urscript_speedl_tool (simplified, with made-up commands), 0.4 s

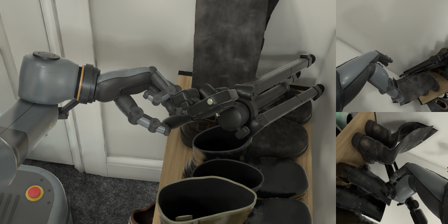R 25 735 538, 74 30 -60, 64 -4 77, 15, tips 17 30 123, 25 60 125, 6 62 124, -13 40 65. L 106 429 750, 0 100 0, -99 0 14, 96, tips 17 13 122, 29 -106 124, 6 -107 125, -18 -107 121. Camera 944, 2 80 60, 100 -3 0

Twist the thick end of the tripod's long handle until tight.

right: speedl(in_tool([-0.001, -0.002, 0.000, -0.38, 0.00, 0.15]), a=5)
right: rq_move(255)
right: set_thumb([0.002, 0.005, -0.003])
right: set_index([0.000, -0.006, -0.004])
right: set_middle([0.000, -0.007, -0.004])
right: set_ring([0.000, 0.000, -0.006])
left: speedl(in_tool([0.000, 0.000, 0.000, 0.00, 0.00, 0.00]), a=5)
left: rq_move(0)
left: set_thumb([0.000, 0.000, 0.000])
left: set_index([0.000, 0.000, 0.000])
left: set_middle([0.000, 0.000, 0.000])
left: set_ring([0.000, 0.000, 0.000])
